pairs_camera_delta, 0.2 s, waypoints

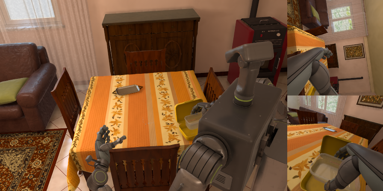R 369 155 1699, -33 82 48, -35 -57 74, 92, tips 19 -1 148, 25 110 150, 4 109 149, -15 107 145, -33 110 128. L -139 172 1183, 61 -72 33, 60 16 -78, 114, tips 16 32 135, 25 -144 135, 5 -144 136, -15 -145 132, -33 -139 110. Camera 1214, -5 -83 -55

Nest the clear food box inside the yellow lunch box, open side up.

R: position x=+2 y=+0 z=+2 rotation rx=+0.2 ry=+0.1 rz=+0.0 grip=-15 thumb thumb_x=-1 thumb_y=+11 thumb_z=+1 index index_x=+0 index_y=-4 index_z=+1 middle middle_x=+0 middle_y=-2 middle_z=+0 ring ring_x=+0 ring_y=-1 ring_z=+0 little little_x=+0 little_y=-3 little_z=+1 | L: position x=+0 y=+0 z=+0 thumb thumb_x=+2 thumb_y=+1 thumb_z=-1 index index_x=+0 index_y=+0 index_z=+0 middle middle_x=+0 middle_y=+0 middle_z=+0 ring ring_x=+0 ring_y=+0 ring_z=+0 little little_x=+0 little_y=-2 little_z=-2
